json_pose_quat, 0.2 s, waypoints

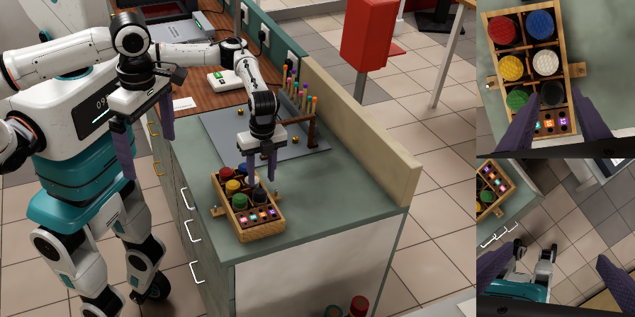R 410 -159 422, 0 0 -100, 0 -100 0, 128. L 515 176 117, 1 0 -100, 69 73 1, 49. Base. Camera 905 -733 1024, -35 68 -64, 89 45 -1
{"right": {"position": [0.410, -0.159, 0.422], "rotation": [0.001, -1.000, 0.000, 0.000], "gripper": 0.128}, "left": {"position": [0.515, 0.176, 0.117], "rotation": [0.003, 0.370, 0.929, 0.004], "gripper": 0.049}, "base": [0.000, 0.000, 0.000]}

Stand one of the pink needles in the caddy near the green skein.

{"right": {"position": [0.410, -0.158, 0.422]}, "left": {"position": [0.507, 0.214, 0.134], "rotation": [0.002, 0.370, 0.929, 0.003], "gripper": 0.027}}
